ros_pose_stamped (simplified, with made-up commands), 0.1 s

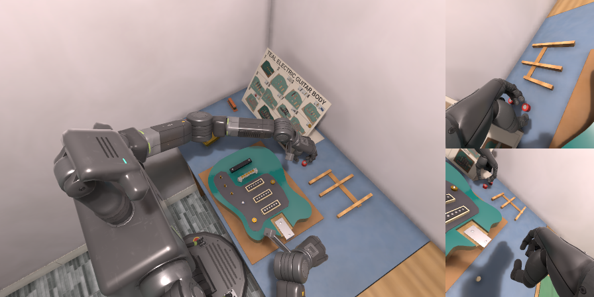R 379 -248 957, 0 0 -100, 100 8 0, 12, tips 18 28 106, 17 66 107, 7 44 74, -10 40 66, -21 39 60. L 637 51 882, 0 0 -100, -85 52 0, 27, tips 15 -25 124, 23 -67 125, 6 -67 124, -10 -40 65, -21 -39 59. Base. Camera 126 -319 1890, 21 50 -84, 86 -51 -9
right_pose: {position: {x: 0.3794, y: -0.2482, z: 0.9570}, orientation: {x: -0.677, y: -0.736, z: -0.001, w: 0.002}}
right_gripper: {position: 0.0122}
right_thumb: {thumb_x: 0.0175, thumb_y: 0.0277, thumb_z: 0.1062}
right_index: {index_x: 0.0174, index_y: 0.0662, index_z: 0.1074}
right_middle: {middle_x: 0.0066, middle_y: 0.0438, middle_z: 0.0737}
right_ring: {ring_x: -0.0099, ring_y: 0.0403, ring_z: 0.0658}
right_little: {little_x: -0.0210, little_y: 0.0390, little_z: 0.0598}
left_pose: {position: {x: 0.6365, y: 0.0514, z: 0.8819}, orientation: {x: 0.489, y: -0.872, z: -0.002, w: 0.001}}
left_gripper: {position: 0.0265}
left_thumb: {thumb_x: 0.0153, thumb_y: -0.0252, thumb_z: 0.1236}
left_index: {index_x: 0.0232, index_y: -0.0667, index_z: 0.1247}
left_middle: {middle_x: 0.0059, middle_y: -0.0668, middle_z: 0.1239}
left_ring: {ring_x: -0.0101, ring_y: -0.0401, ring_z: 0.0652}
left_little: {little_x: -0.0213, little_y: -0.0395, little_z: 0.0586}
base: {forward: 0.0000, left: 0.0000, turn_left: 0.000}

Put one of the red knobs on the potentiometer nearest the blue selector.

right_pose: {position: {x: 0.3794, y: -0.2480, z: 0.9570}, orientation: {x: -0.677, y: -0.736, z: -0.001, w: 0.002}}
right_gripper: {position: 0.0121}
right_thumb: {thumb_x: 0.0176, thumb_y: 0.0278, thumb_z: 0.1062}
right_index: {index_x: 0.0171, index_y: 0.0660, index_z: 0.1073}
right_middle: {middle_x: 0.0066, middle_y: 0.0438, middle_z: 0.0738}
right_ring: {ring_x: -0.0099, ring_y: 0.0408, ring_z: 0.0653}
right_little: {little_x: -0.0211, little_y: 0.0395, little_z: 0.0595}
left_pose: {position: {x: 0.6371, y: 0.0515, z: 0.8770}, orientation: {x: 0.491, y: -0.871, z: -0.002, w: -0.002}}
left_gripper: {position: 0.0213}
left_thumb: {thumb_x: 0.0155, thumb_y: -0.0268, thumb_z: 0.1233}
left_index: {index_x: 0.0235, index_y: -0.0678, index_z: 0.1249}
left_middle: {middle_x: 0.0059, middle_y: -0.0680, middle_z: 0.1244}
left_ring: {ring_x: -0.0103, ring_y: -0.0404, ring_z: 0.0654}
left_little: {little_x: -0.0212, little_y: -0.0384, little_z: 0.0595}
base: {forward: 0.0001, left: 0.0000, turn_left: 0.000}
